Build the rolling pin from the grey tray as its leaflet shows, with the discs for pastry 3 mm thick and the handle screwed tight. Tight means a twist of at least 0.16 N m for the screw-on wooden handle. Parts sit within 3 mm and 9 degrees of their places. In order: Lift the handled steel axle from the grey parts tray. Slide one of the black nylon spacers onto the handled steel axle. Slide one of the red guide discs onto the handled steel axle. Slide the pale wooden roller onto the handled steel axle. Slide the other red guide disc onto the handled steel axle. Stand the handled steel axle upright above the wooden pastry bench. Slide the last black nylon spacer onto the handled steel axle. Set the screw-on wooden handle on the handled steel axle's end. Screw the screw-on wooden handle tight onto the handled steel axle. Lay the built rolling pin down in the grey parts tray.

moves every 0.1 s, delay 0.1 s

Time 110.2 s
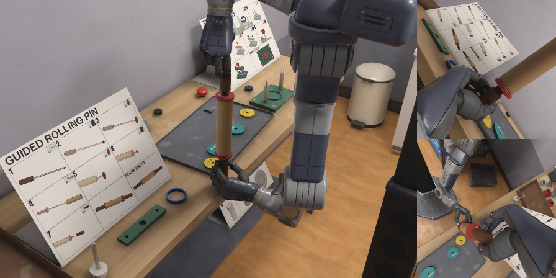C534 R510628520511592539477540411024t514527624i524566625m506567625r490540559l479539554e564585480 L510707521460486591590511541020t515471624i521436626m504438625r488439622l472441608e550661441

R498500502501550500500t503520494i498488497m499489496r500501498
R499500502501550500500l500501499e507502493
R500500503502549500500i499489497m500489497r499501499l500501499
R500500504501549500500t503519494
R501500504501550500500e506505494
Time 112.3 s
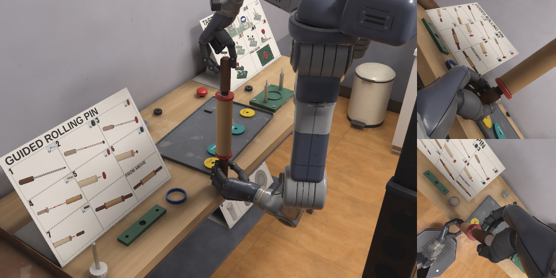C534 R509628521539591488414541529031t514523624i524569625m506570625r490543556l478542550e570586474 L510707521460486591590511541020t515472624i521436626m504438625r488439621l472441608e550661441

R502500496499443500500i500501500r500498502l500499501
R503500496499443500500t501500500r500497503l501498505
R504500496500443500500e495496505
R505499497500443500500r500500502e495495505
R505499498500443500500r500500502e495498505
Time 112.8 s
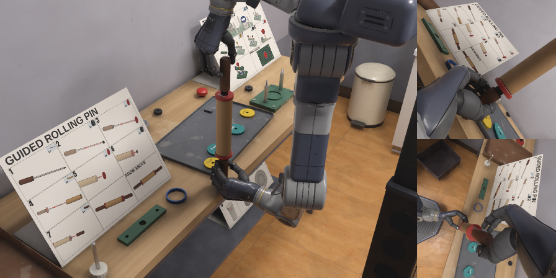C534 R509628520530591529434541438034t514522624i524571625m506571625r490540559l479540554e566585478 L510707521460486591590511541020t515471624i521436626m504438625r488439621l472441608e550661441

R505500499500443500500e496501504
R506500500500442499500r500500501e497500503
R506500500499449499500r500501501e497498503
R504500500499463500500e500500500
R503499501500478500500e500502500
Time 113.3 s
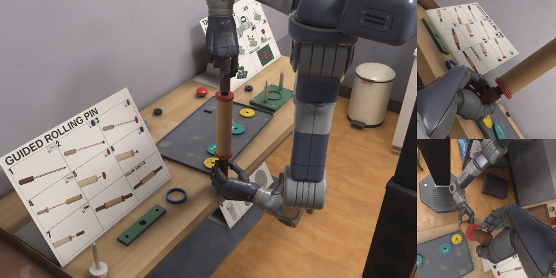C534 R510628520490591540522541412035t515522624i524572625m506571625r490540561l479540556e565585479 L510707521460486591590511541020t515471624i521436626m504438625r488439621l472441608e550661441

R502499501500490500500
hold
hold
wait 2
Rt500505500i500496500m501495500r500500505l500499504
hold
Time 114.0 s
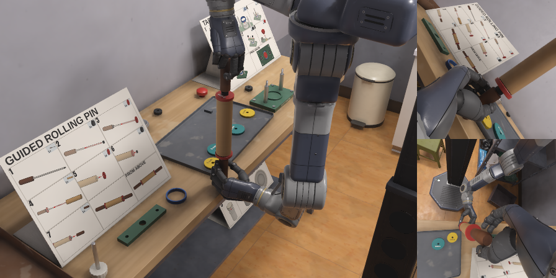C534 R510628520482591537540541418035t515522624i524572625m506571625r490541561l479540556e565585480 L510707521460486591590511541020t515472624i521436626m504438625r488439621l472441608e550661441

Rt501500500i500495500m500495500
Rt500501500i499500500m499500500r500500501
Rt501513497i499495499m500495498r500500499l500501499
Rt502525493i499490497m500491496r500500497l501500497
Rt503531489i499486495m500487494l501500497
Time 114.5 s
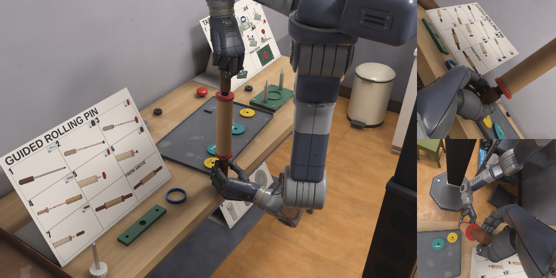C534 R510628520482591537540541418027t515525624i523568625m506566625r490540566l478539559e565585480 L510707521460486591590511541020t515472624i521436626m504438625r488439621l472441608e550661441

Rt503528490r500500497l501501497
R501500500501506500500i498486496m499485494r500500497l501501497
R500500500501517500500t503526491i498487496r500500497
R499500500501529500500i498488497r500500497l500500498
R498500501501541501500t503524492m500486495r500500497l500500498
